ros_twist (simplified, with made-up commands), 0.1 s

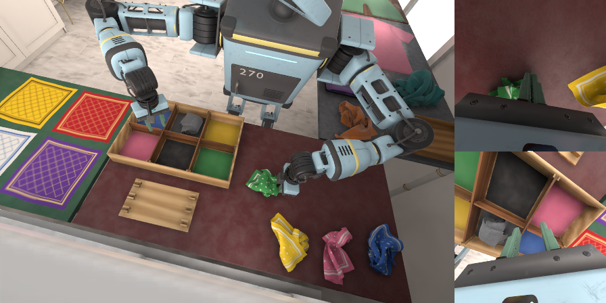R 361 -358 152, 1 0 -100, 68 -73 0, 40. L 440 175 24, 1 0 -100, 100 7 1, 2. Base. Camera 785 -43 793, -51 -4 -86, -22 97 9

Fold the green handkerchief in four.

right_twist: {linear: {x: 0.009, y: 0.202, z: -0.013}, angular: {x: -0.04, y: -0.02, z: -0.12}}
right_gripper: {position: 0.040}
left_twist: {linear: {x: -0.021, y: 0.025, z: 0.009}, angular: {x: 0.00, y: -0.01, z: 0.30}}
left_gripper: {position: 0.001}
cmd_vel: {linear: {x: 0.000, y: 0.000}, angular: {z: 0.00}}
